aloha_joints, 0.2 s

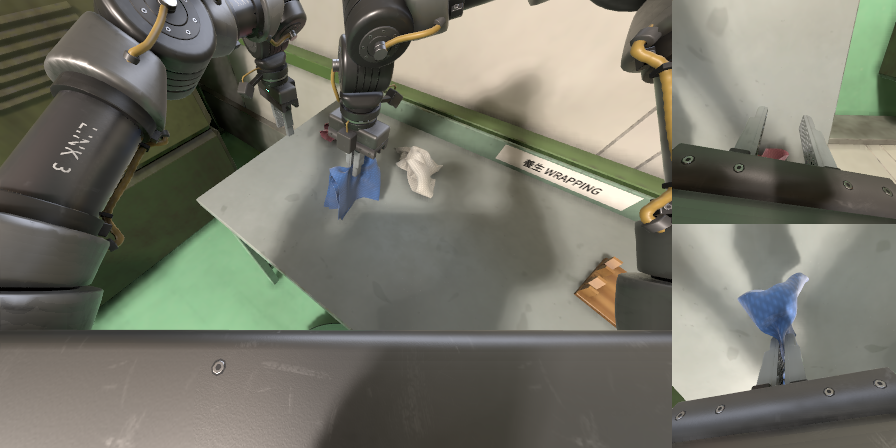R joints 122 4 -116 99 -62 28 45, 494 -41 150, 0 0 -100, -64 -77 0, 4. L joints 108 -5 -136 38 -73 48 84, 683 144 127, 0 0 -100, 77 64 0, 40. Torso joints 632. Base. Head 0 58. Camera 119 0 514, 53 0 -85, 0 -100 0
[1.879, -0.093, -2.375, 0.666, -1.271, 0.837, 1.458, 0.36, 2.132, 0.064, -2.017, 1.730, -1.077, 0.493, 0.789, 0.04, 0.632, 0.000, 0.000, 0.000, 0.001, 1.012]

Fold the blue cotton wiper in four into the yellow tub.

[1.879, -0.093, -2.374, 0.667, -1.272, 0.836, 1.458, 0.36, 2.135, 0.064, -2.015, 1.733, -1.079, 0.497, 0.790, 0.04, 0.632, 0.000, 0.000, 0.000, 0.000, 1.012]
